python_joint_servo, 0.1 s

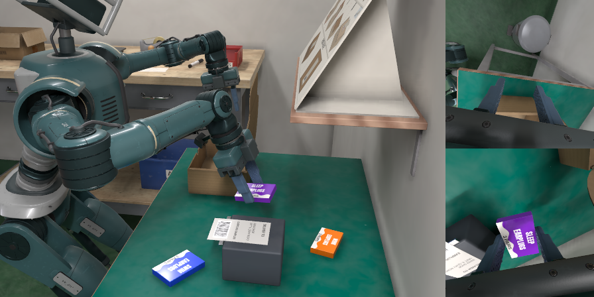R joints 106 68 -100 119 -101 77 -100, 469 -293 97, 40 -1 -92, 43 89 18, 51. L joints 90 50 -73 115 87 -98 -37, 443 188 126, 21 -4 -98, 96 -20 22, 50. Torso joints 268. Base. Camera 360 -1165 568, 5 92 -39, 100 -5 -1
right.servo_j([1.848, 1.188, -1.737, 2.076, -1.767, 1.351, -1.742])
right.gripper.move(0.051)
left.servo_j([1.565, 0.871, -1.272, 2.011, 1.517, -1.706, -0.653])
left.gripper.move(0.050)
torso.move(0.268)
base.move(0.000, 0.000, 0.000)

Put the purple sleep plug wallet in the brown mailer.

right.servo_j([1.877, 1.211, -1.697, 2.221, -1.703, 1.424, -1.680])
right.gripper.move(0.048)
left.servo_j([1.565, 0.871, -1.273, 2.011, 1.516, -1.706, -0.653])
